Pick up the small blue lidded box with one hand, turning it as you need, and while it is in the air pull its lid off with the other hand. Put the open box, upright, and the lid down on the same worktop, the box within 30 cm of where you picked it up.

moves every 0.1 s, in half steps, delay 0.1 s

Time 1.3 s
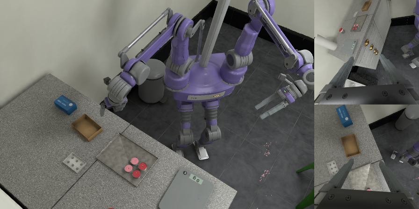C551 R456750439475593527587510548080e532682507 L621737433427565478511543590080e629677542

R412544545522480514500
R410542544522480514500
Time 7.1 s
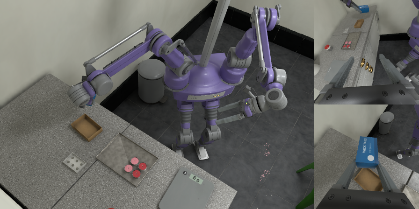C551 R427759460492584554597520484058e509694494 L574740429421561509529525592080e630681526

R546498483486534499500 L446506498506508502500
R548500481485534496500 L446506498508508503500
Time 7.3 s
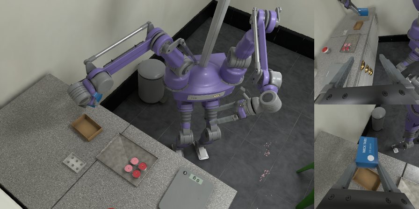C551 R432759458499587550594518471058e510694495 L568741429421560512532523592080e629682523

R548500481485536496500 L446506498508508503500
R546502480485536496500 L447506499507506501500
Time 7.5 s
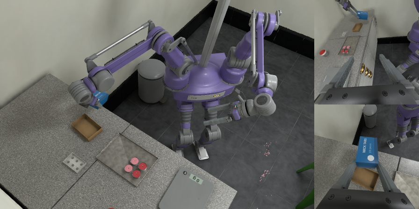C551 R437759456506589545590515458058e511693496 L563741428421559516534521592080e628683520

R546504480488536496500 L448504498507506501500
R546504480486536495500 L447504497506508502500
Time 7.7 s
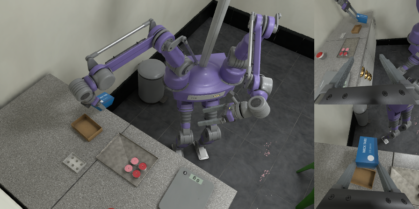C551 R442759454513591539583512446058e512692497 L557742428421558520536518591080e626684517

R546504477486536495500 L445504495506508502500
R544504479488536493500 L447504497508506503500
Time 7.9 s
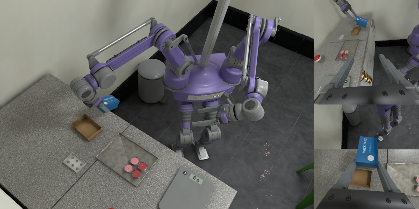C551 R447760452519593532575507435058e513691498 L551743428421557524539516591080e624686513

R546504480489536491500 L447502497508506503500
R544506479489536491500 L446502494508506503500
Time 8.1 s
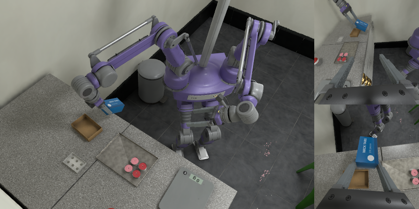C551 R452760449525593526566503425058e515689499 L545743427421556527541514590080e622688510

R543506480492536491500 L446502494506506502500
R542504482493536489500 L445504495506508502500
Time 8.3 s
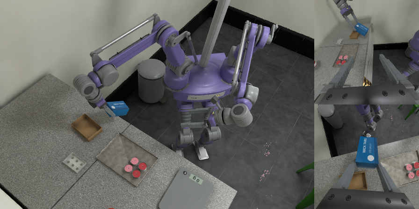C551 R456761447531593518555498417058e516688501 L540743427422554531543512589080e620690506

R541504484493536489500 L447502497506508502500
R541504484494536488500 L447502497508506503500
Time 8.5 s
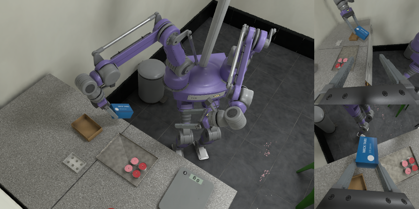C551 R461761445537592512543494410058e517687502 L534744426422553534546510588080e617692503

R541504484495534486500 L447502497508506503500
R539502485497534485500 L446504498508506503500
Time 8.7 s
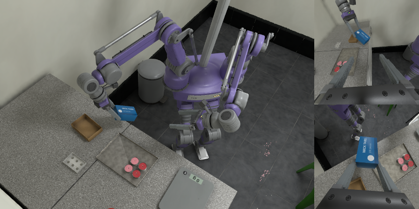C551 R465762443542591504531491405058e519686504 L528744426423551537548508588080e615695499

R537502485498536486500 L446504501506506502500
R535502487499536484500 L446504501506506502500
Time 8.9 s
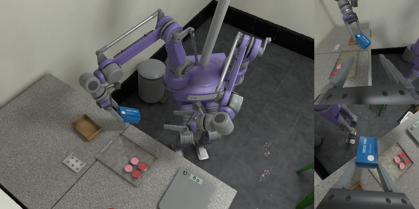C551 R470762442547588498518488402058e520685505 L522744426423549541550506586080e611699496

R537504488501534483500 L448504502506506502500
R537504488501534483500 L450506502508506503500
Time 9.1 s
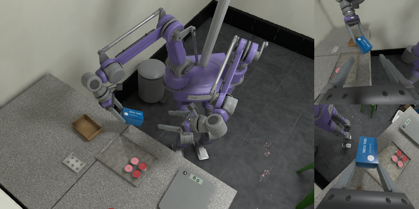C551 R473762440551586491504488401058e522684506 L516745426424548544552505585080e608702493

R534504489502534481500 L452506503508504503500
R533504490502532481500 L458508505506504502500
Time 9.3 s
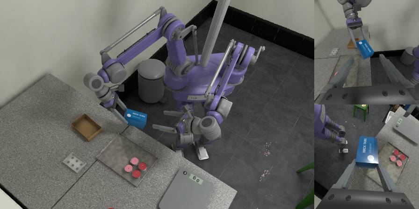C551 R477763439555582485490488401058e523684507 L511745426424546547554503584080e605706491

R533506490502532481500 L461508505504504501500
R533508490503532480500 L465510506504504501500
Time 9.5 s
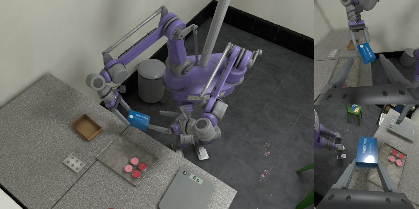C551 R481763438558579479478490403058e524683508 L507746427425545549555502583080e602709489

R533508490503532480500 L471512505503504502500
R529508489500530480500 L479516504503502502500
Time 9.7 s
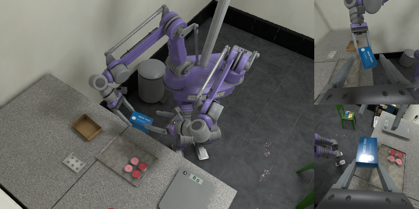C551 R484764437561574473466494406058e525683509 L503747428426544551556500583080e600712487

R526508490499526482500 L486518502
R523508490499522484500 L493518502
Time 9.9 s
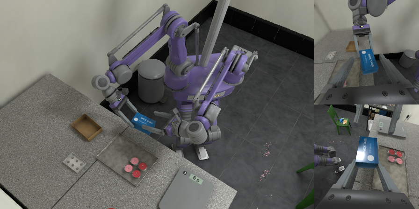C551 R487765436563570466455496411058e526682510 L501749428426542552557500582080e598714486

R519508492499518489500 L497518500
R515506494497514490500 L500516500
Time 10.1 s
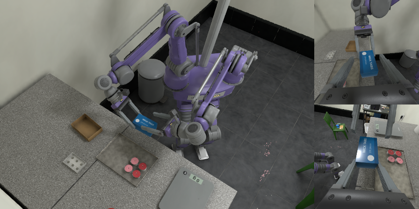C551 R490766435564566461448499414058e527682510 L500751428425542551557500582080e598715486

R510504497498510493500 L501512498
R504502498500506497500
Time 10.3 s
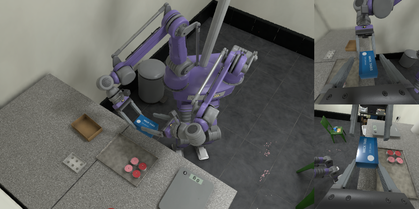C551 R491767434564564457444500417058e527682511 L500753428425542551557500582080e598715486

L500502500
hold
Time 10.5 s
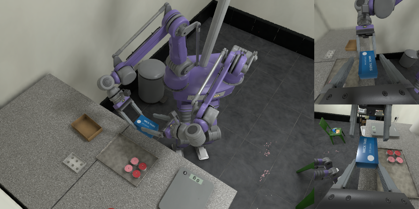C551 R491767434563564456443500418058e527682511 L500753428425542551557500582080e598715486

hold
L488508509
L478516516
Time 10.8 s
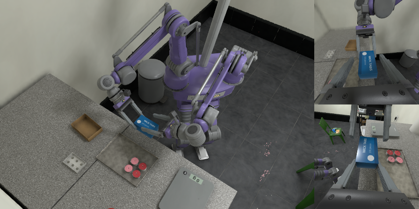C551 R491767434563564456443500418058e528681511 L500753428425542551557500582080e598715486

L474520518
L479520514
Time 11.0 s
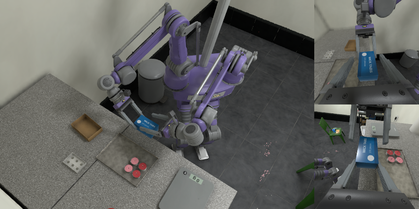C551 R492767434563564456443500418058e528682511 L498755430425542551557500582080e597715487

L485518509
L494514505500502500486
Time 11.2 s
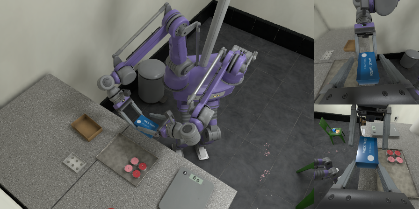C551 R491767434563564456443500418058e528682511 L496757431425542551557500582080e596715487

L499510502
L500506500500500500479
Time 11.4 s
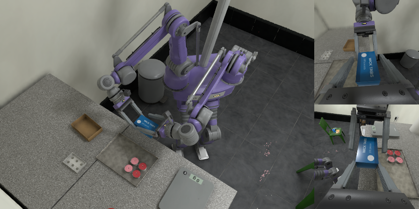C551 R491767434563564456443500418058e528682511 L495758432426542552557500582080e595716487

L500504500
L500504500500500500496
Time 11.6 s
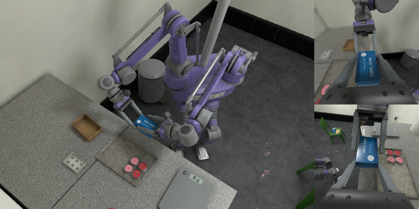C551 R491767434563564456443500418058e528682511 L495759432426542552557500582061e595716487

L500506500500500500493
hold
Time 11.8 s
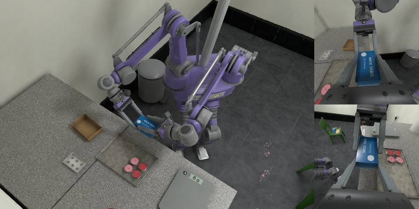C551 R491767434563564456443500418058e528682511 L495759432426542552557500582060e595716487

hold
L500504500
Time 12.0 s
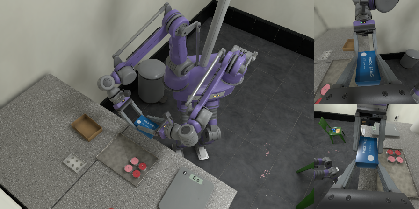C551 R491767434563564456443500418058e528682511 L495760432425542552557500582059e595716487

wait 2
L500500500
L500494500
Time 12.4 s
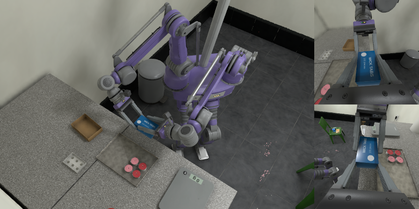C551 R491767434563564456443500418058e528681511 L495760432425542552557500582059e595716487

L500486500
L500478500
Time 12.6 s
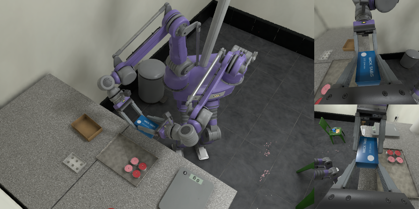C551 R492767434563564456443500418058e528681511 L495759432426542552557500582059e595716487

L501474498
L504470498
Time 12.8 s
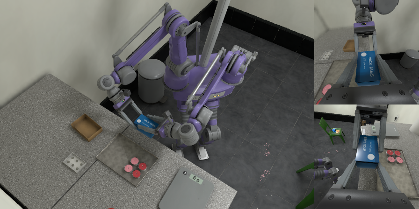C551 R491767434563564456443500418058e528682511 L495757432426542552557500582059e595716487

L509468495
L515468491
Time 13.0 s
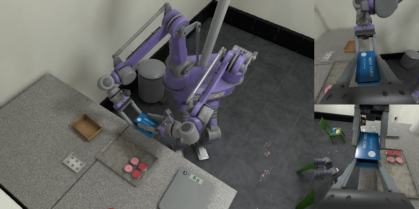C551 R491767434563564456443500418058e528682511 L495754432426542552557500582059e596715487

L517474488
L517482488
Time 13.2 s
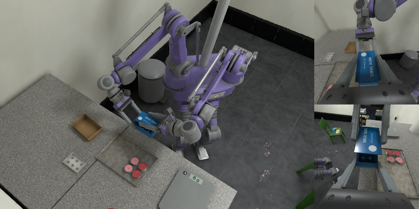C551 R491767434563564456443500418058e528682511 L497750431426542552557500582059e596715487

L511490493
hold
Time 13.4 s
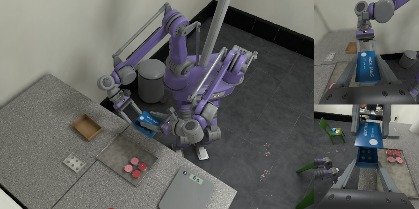C551 R491767434563564456443500418058e528682511 L498748429426542552557500582059e597715487

L500500500
hold
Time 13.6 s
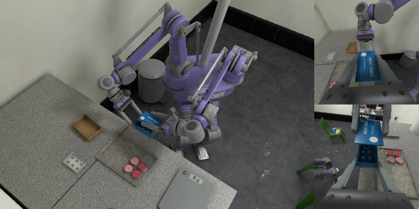C551 R491767434563564456443500418058e528682511 L499748429426542552557500582059e597715487

R499500502
R485500506500506500500
R466498514498512499500
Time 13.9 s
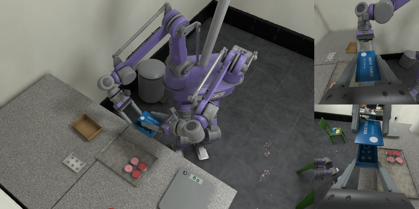C551 R491767434563564456443500418058e528682511 L499748429426542552557500582059e597715487

R445500525498518499500
R430504534500522500500 L497502500
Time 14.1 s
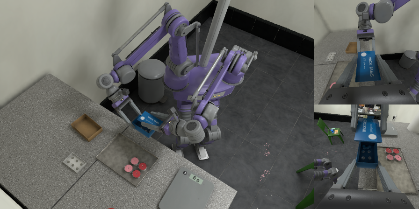C551 R488767435562563453440500420058e527682512 L499748429426542552557500582059e597715487

R418506543502528501500 L489506504
R411508550502530501500 L480514510
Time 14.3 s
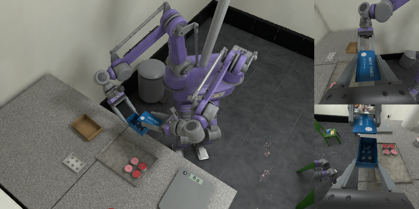C551 R481767439558563448433500425058e525682512 L499748429426542552557500582059e597715487

R407508552503532500500 L471520515500498500500
R405504550501532498500 L461526518
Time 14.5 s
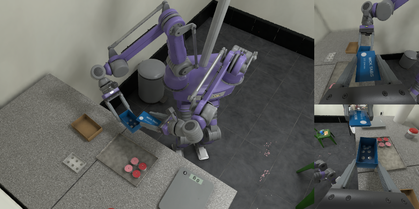C551 R471768444552563442425500433058e523682513 L497749430426542552557500582059e596715487

R404500549500530500500 L450530522500498500500
R402498548500528500500 L442536526500496500500
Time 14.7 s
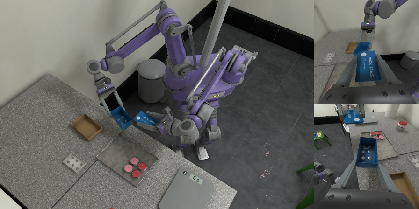C551 R461768450545563437418501443058e519683514 L493752432425542551557500582059e595715487

R402494548500528500500 L438540531
R404492549499528502500 L439544533500496500500
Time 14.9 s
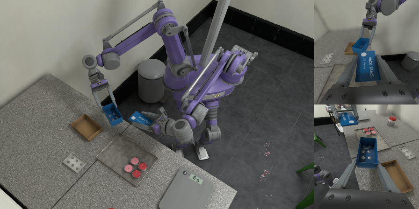C551 R451768455538563432412501452058e515683515 L487756435425542551556500583059e592716488

R405492550500528503500 L440546535
R405494553500528503500 L442546536500496500500
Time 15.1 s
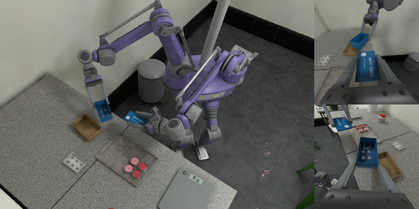C551 R440767460531563429408501461058e511684517 L480760438424542550555500584059e589717489

R405496553499530502500 L440544535
R404498555499532502500 L440544535500496500500
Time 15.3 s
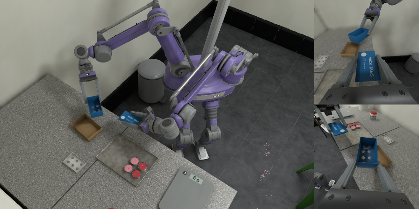C551 R430766466523563426404500471058e508685519 L474765442423542549554500584059e586719490

R406504556499534502500 L439542533498496499500
R410512554500534503500 L438540531498494499500
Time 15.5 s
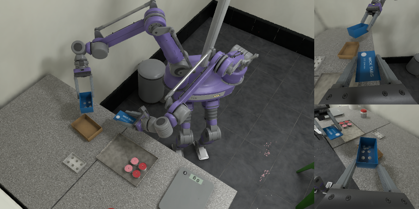C551 R420766472514563423402499482058e504687521 L467770446423542548553500585059e583721491

R420526544500536503500 L438538528500494500500
R434542532500536500500 L444540523500494500500
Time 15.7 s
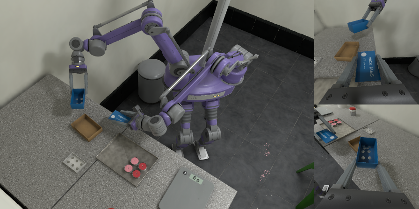C551 R410767478503563422400499495058e501688523 L460774449422542546551500586059e580723492

R460558512501532498500 L458540515
R481568498501526498500 L473542509499498502500
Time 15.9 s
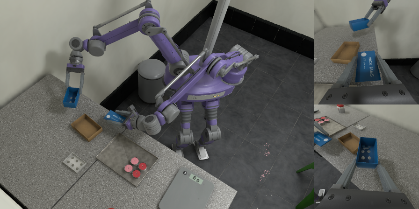C551 R403772481493563422400499508058e498690524 L454779452421542545549500587059e577726493

R497564490501516498500 L488540503
R503556490501508498500 L497536500
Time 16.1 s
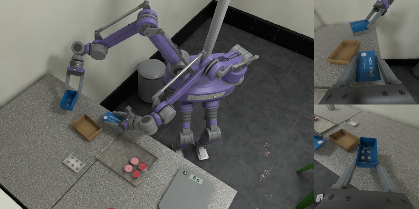C551 R400779481486563424402500518058e496691524 L451783453421542544549500587059e574730493

R504544495 L500530500
R501530498 L500522500
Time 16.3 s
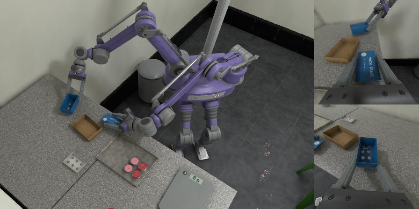C551 R400785480484563424402500521058e494693523 L450787453420542544548501588059e574732492

R502516501
hold
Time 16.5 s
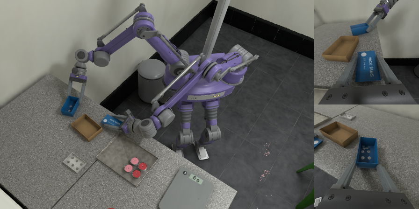C551 R401789480483563424402500522058e492694523 L450790453420542544548501588059e573733492

R500500500 L503500500
hold
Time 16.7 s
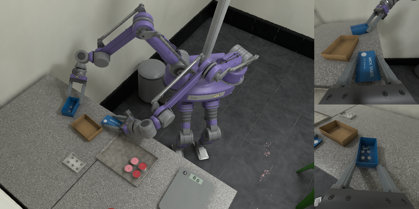C551 R401789480483563424402500521058e491694523 L450790453420542544548501588059e573733492

R500500500500500500522 L500500500500500500521
hold
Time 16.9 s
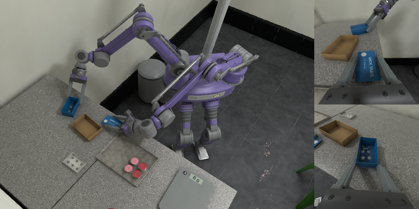C551 R401789480484563424402500521058e491694523 L451790453420542544548501588059e573733492

hold
hold
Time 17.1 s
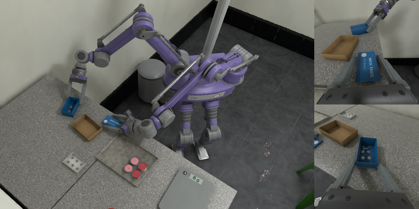C551 R401789480483563424402500521071e491694523 L451790453420542544548501588078e573733492

R500498500
R502490504 L505492496
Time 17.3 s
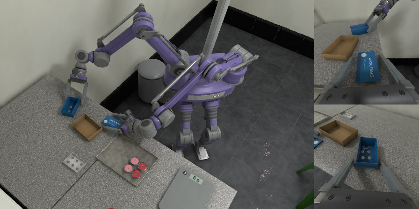C551 R401789480483563424402500521080e491694523 L451790453420542544548501588080e573733492

R503478510 L509480495
R503466515 L517470491
